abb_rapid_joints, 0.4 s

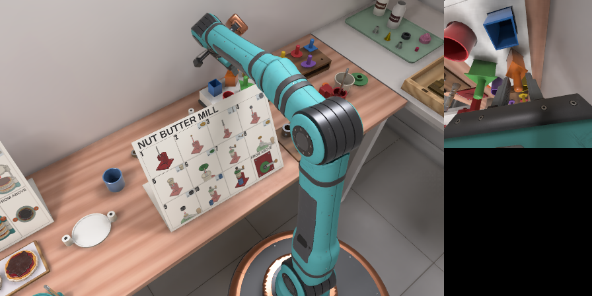R joints 17 7 97 -27 73 89, 680 -295 128, -6 -44 -90, 99 -14 0, 32. Base. Camera -11 463 1006, 42 -43 -80, -72 -70 0
MoveAbsJ [17.4,7.0,97.5,-27.1,72.6,88.5], vmax, fine, tool0;
g_MoveTo 32.4;
Set_base [0.0,0.0,0.0];

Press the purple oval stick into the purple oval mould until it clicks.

MoveAbsJ [17.4,6.7,96.9,-26.9,73.3,88.1], vmax, fine, tool0;
g_MoveTo 32.3;
Set_base [0.0,-0.1,0.0];
